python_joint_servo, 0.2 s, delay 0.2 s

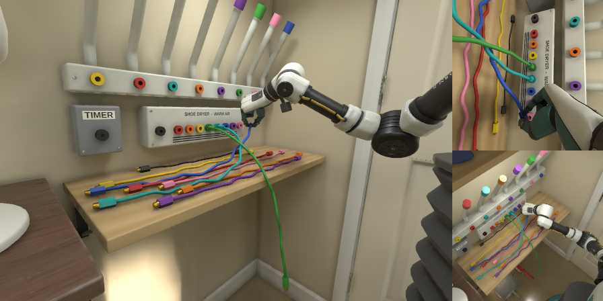R joints 22 44 106 19 -70 -25, 552 -509 915, 25 -64 -73, 94 35 1, 5, tips 17 30 124, 16 55 126, 6 45 62, -10 43 56, -22 42 51. Torso joints 255. Base. Camera 328 266 979, 37 -91 -20, -92 -38 3
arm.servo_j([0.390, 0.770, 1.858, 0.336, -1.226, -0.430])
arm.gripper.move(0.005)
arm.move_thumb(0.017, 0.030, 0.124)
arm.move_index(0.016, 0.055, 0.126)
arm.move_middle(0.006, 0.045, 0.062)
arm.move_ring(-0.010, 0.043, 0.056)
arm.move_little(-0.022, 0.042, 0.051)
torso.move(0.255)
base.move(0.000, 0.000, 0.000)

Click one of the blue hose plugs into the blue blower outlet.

arm.servo_j([0.252, 1.021, 1.884, 0.760, -0.908, -0.563])
arm.gripper.move(0.000)
arm.move_thumb(0.022, 0.069, 0.104)
arm.move_index(0.025, 0.017, 0.101)
arm.move_middle(0.006, 0.045, 0.063)
arm.move_ring(-0.011, 0.043, 0.056)
